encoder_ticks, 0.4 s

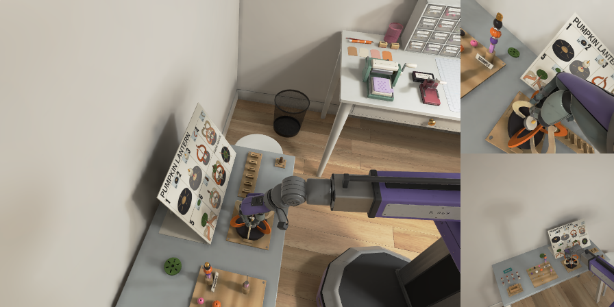R joints 12 81 76 -3 -46 5, 697 -125 115, -1 2 -100, 96 -27 -2, 0, tips 15 39 122, 24 54 121, 5 53 123, -8 29 66, -17 31 58. Torso joints 700. Base. Camera 803 346 1070, -5 -62 -78, -100 7 1
2183,2975,76,2019,1530,2110,0,15,39,122,24,54,121,5,53,123,-8,29,66,-17,31,58,700,0,0,2048

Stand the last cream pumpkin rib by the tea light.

2182,2974,77,2019,1531,2111,3,15,37,122,24,56,121,5,55,123,-8,29,65,-18,31,58,700,0,0,2048
